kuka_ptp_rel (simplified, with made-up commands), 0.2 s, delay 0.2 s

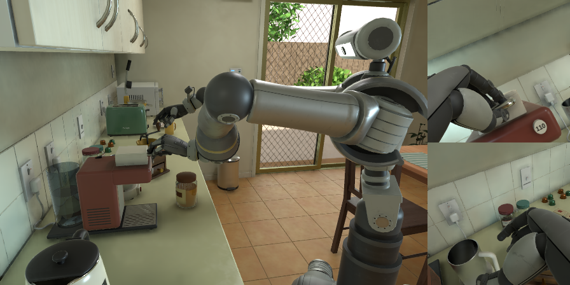R joints 96 22 -86 66 -114 33 -92, 791 19 1119, 20 76 -62, 97 -25 0, 35, tips 13 7 105, 12 72 105, 5 37 62, -8 34 55, -18 33 49. L joints -63 142 43 113 -3 -87 143, 679 209 1079, 81 8 -58, -51 -37 -78, 0, tips 12 -37 103, 18 -52 107, 3 -42 104, -9 -54 102, -23 -43 91. Torso joints 256. Camera 172 880 1371, 40 -87 -30, -91 -42 1

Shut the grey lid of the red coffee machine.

R: PTP_REL {A1 -0.06, A2 -0.38, A3 -0.01, A4 -0.75, A5 0.50, A6 -0.13, A7 -0.62}
R: GRIP(35.2)
L: PTP_REL {A1 1.81, A2 -1.21, A3 0.24, A4 3.57, A5 0.79, A6 -1.62, A7 -1.27}
L: GRIP(33.1)
L: SET_thumb({thumb_x 0.5, thumb_y 14.4, thumb_z -0.3})
L: SET_index({index_x 0.0, index_y -4.5, index_z -0.8})
L: SET_middle({middle_x 0.2, middle_y -12.0, middle_z -0.3})
L: SET_ring({ring_x -0.6, ring_y -6.0, ring_z 0.1})
L: SET_little({little_x 0.1, little_y -7.7, little_z 0.3})
